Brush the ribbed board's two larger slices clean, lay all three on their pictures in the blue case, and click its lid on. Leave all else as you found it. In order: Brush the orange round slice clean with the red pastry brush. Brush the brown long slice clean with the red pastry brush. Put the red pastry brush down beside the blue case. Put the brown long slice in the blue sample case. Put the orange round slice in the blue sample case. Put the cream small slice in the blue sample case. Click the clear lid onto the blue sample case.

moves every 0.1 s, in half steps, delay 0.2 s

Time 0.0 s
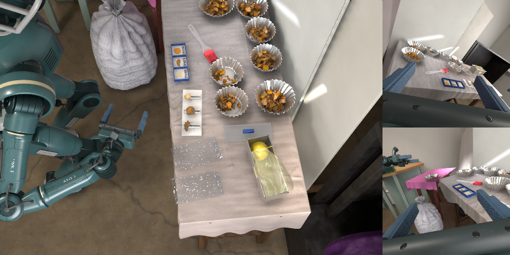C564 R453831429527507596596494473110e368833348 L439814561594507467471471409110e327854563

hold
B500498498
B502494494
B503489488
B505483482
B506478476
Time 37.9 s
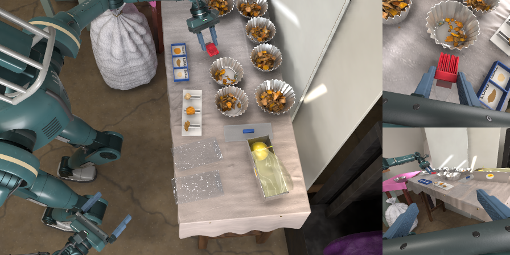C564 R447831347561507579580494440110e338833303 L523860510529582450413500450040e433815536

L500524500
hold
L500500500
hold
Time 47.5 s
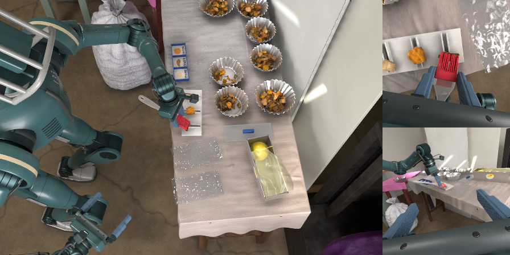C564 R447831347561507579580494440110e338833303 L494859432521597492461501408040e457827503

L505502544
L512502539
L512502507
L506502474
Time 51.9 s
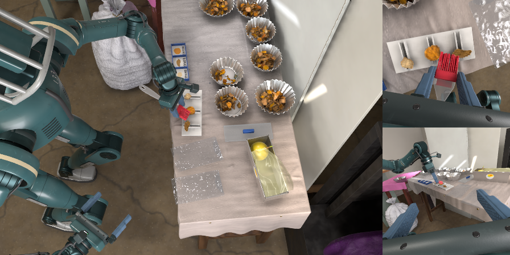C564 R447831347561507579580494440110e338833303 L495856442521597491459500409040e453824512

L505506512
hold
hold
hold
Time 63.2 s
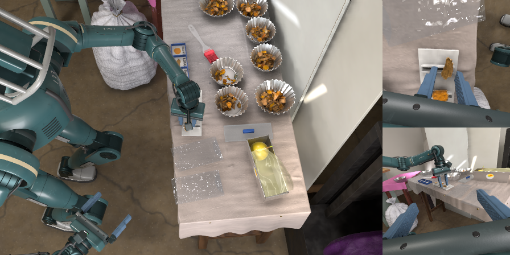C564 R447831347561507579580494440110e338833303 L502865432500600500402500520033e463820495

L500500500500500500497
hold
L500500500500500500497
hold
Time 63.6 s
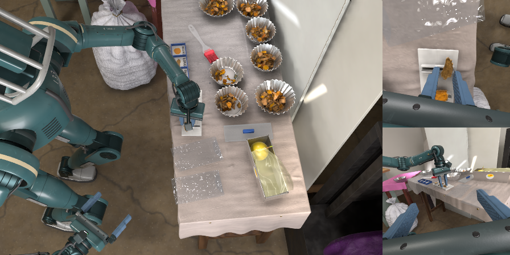C564 R447831347561507579580494440110e338833303 L502865432500600500402500520026e463820495

L500500500500500500497
hold
L500500500500500500497
hold
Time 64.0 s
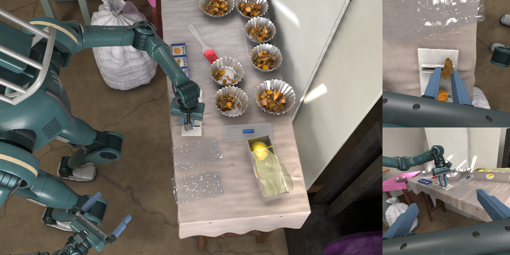C564 R447831347561507579580494440110e338833303 L502865433500600500402500520020e463820495

hold
hold
hold
L500500500500500500497
L500500500500500500496
L500500500500500500509
L500500500500500500497
L500500500500500500509
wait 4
L499478516
L496460534500498500500
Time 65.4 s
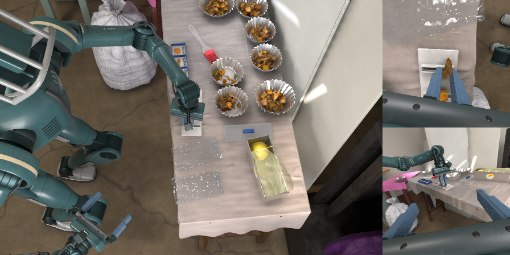C564 R447831347561507579580494440110e338833303 L502865433500600500402500520017e463820495

L495456558500494500500
L492468577500490502500
L491480589500488502500
L487492595500488500500
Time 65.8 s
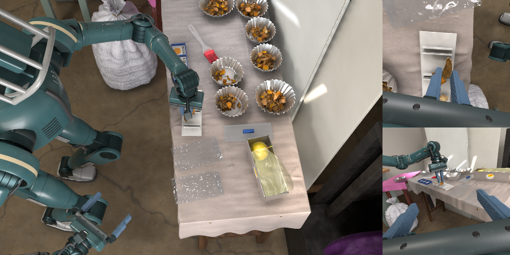C564 R447831347561507579580494440110e338833303 L501857444500600500401500516017e460817505

L490498599500488500500
L490502599500488500500
L490500599500488500500
L488502599502488502500
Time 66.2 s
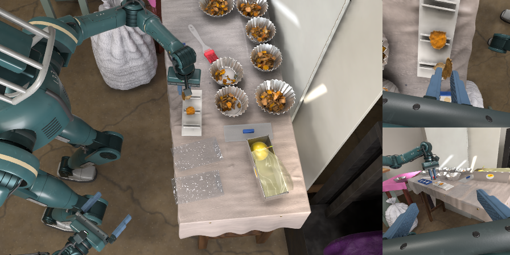C564 R447831347561507579580494440110e338833303 L498856462500600499400500508017e453815517

L490500597502488500500
L489504595500488500500
L489508593500488500500
L491516585500490500500
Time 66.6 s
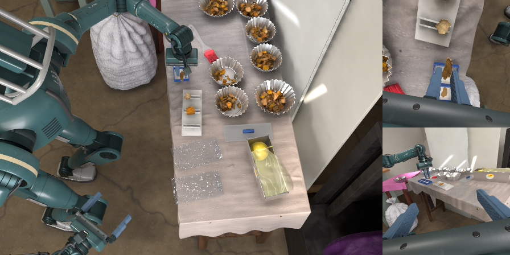C564 R447831347561507579580494440110e338833303 L496856482500600500400500499017e442811530

L492528573500492500500
L494536562500494500500
L496528536502496500500
L499510512
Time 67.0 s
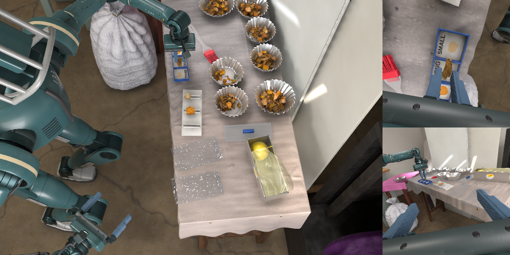C564 R447831347561507579580494440110e338833303 L494862501500600499400500492017e430807540

hold
hold
L500500500
L498504500
L498508502498500500500
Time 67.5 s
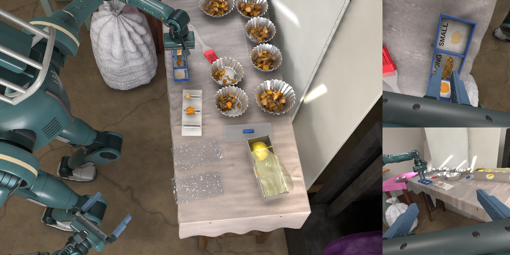C564 R447831347561507579580494440110e338833303 L493863502500600500400500491017e429807540

L498510502
L498510502
L498512500500498500500
L498512500
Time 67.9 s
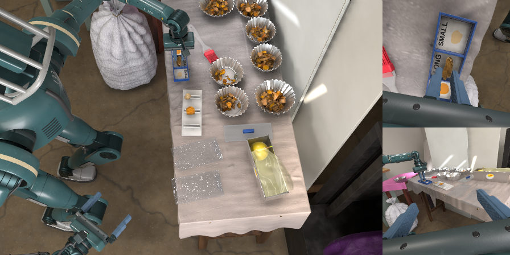C564 R447831347561507579580494440110e338833303 L493865502500600499400500491017e429807540

L500510500
L500510500
L500510500
L500510500
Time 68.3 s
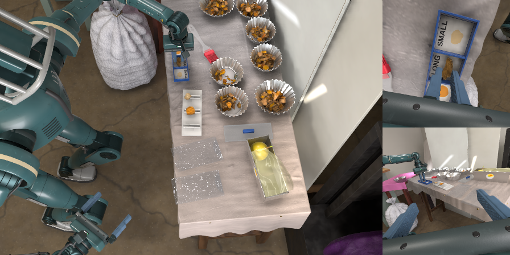C564 R447831347561507579580494440110e338833303 L493867503500600500400500490017e428807540

L500500500
hold
hold
hold
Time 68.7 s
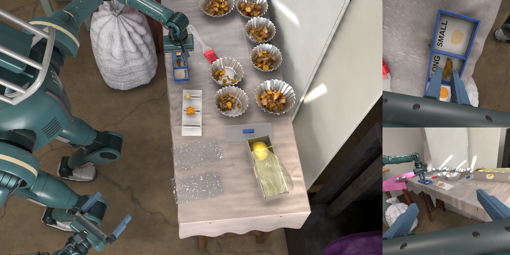C564 R447831347561507579580494440110e338833303 L493867503500600500400500490017e428808540

hold
hold
hold
L500498500500500500510
L500498500500500500506
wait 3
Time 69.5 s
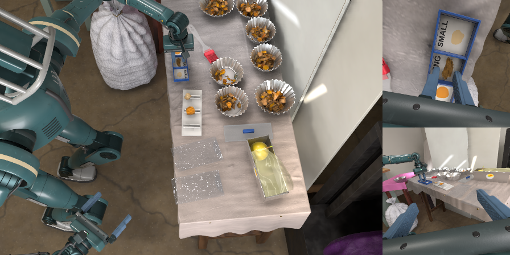C564 R447831347561507579580494440110e338833303 L493867503500600500400500490023e428807540

hold
L502478492498496498500
L505456480496488496500
L508450463494478494500
L509462451492472492504
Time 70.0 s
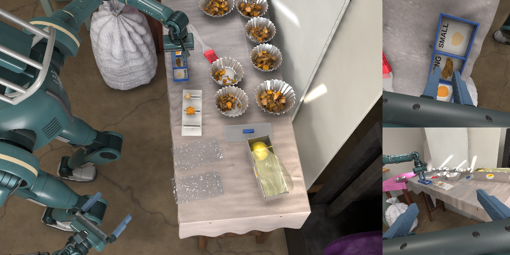C564 R447831347561507579580494440110e338833303 L493863501502600498401501486023e429807540

L509474449489468491500
L509486451489466489503
L511492451489466489500
L511496455489466489503
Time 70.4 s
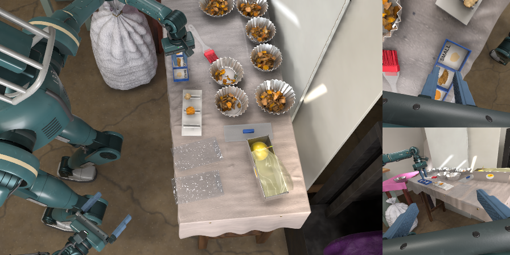C564 R447831347561507579580494440110e338833303 L495857492508599493406506467029e430807539

L509498455489466489500
L509500455489466489503
L509500455489466491500
L510500457489466491503
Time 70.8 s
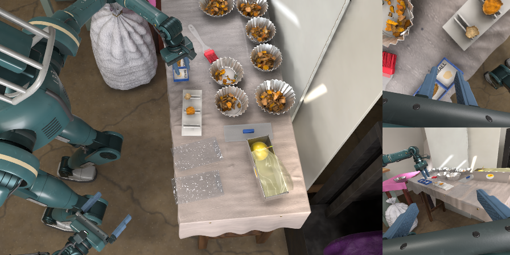C564 R447831347561507579580494440110e338833303 L497856482519598489418510444035e431809538

L512500457491466488500
L512498457491466488503
L510498457489466489500
L510500457489466489503
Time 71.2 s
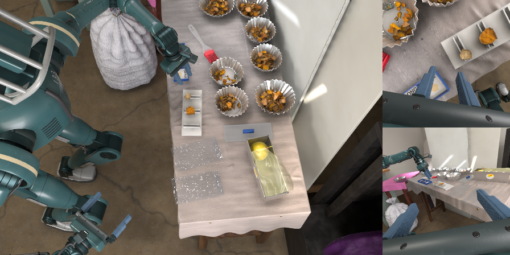C564 R447831347561507579580494440110e338833303 L500856473530595488435511425041e434812536

L509500455489466489500
L510500457489466491500
L510500457489466491500
L510502457491466488505
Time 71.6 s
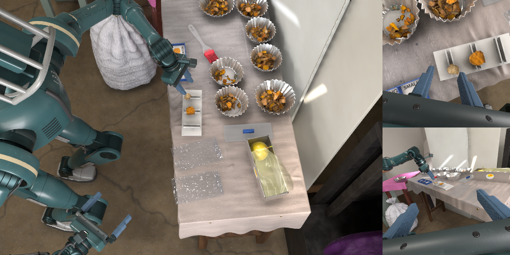C564 R447831347561507579580494440110e338833303 L502856463541591490457509410044e438816532

L510506457491466488500
L509512453489466489500
L511526451489468491500
L511536449491470490500
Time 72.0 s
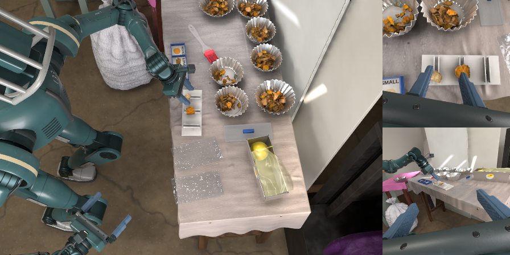C564 R447831347561507579580494440110e338833303 L504856454550587495481505402049e444822524

L506526468496482494500
hold
hold
L500500502500500500500
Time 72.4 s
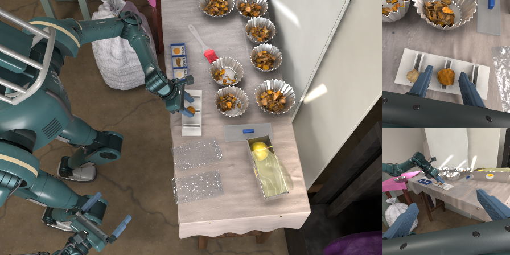C564 R447831347561507579580494440110e338833303 L505862446555584499498500400049e448830514

L500502500
L500506500
L500512500500500498497
L500514500500500498496
L500514500
